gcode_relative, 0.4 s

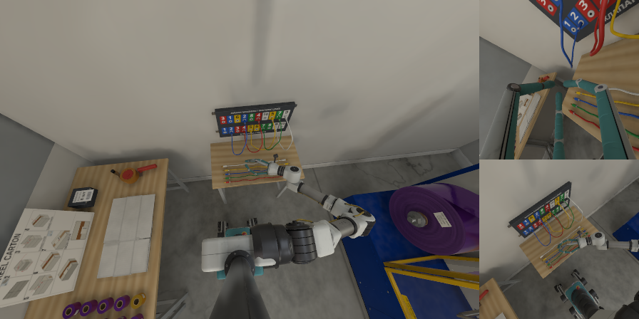R 489 -100 186, 44 86 -24, -5 -25 -97, 21, tips 0 -17 199, 15 8 199, -15 8 200. Base. Camera 43 -16 1137, 45 -3 -89, -9 -100 -1

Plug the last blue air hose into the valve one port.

G91 G1 X-0.3 Y17.0 Z-22.7 A-7.0 B5.0 C5.3 S21.3
